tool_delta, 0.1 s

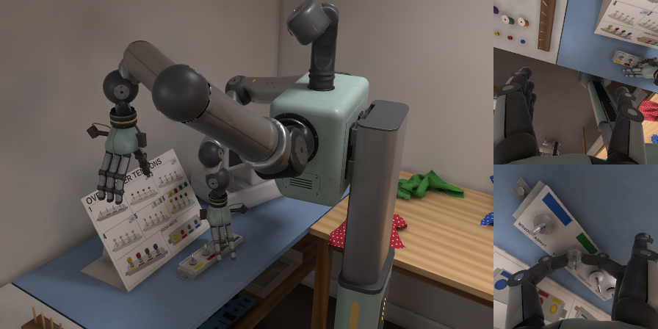R -75 1014 1539, -1 100 0, 33 0 -94, 18, tips 0 -20 129, 23 91 138, 0 15 130, -23 91 138. L -268 619 1195, 0 100 0, 40 0 92, 126, tips 0 76 145, 23 -74 147, 0 -74 147, -23 -74 147. Base. Camera 1047, 1 43 90, 100 -2 0

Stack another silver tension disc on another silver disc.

R500500500500500500497t500501500i500500500m500499500r500500500 L500500500500500500500 B500500500
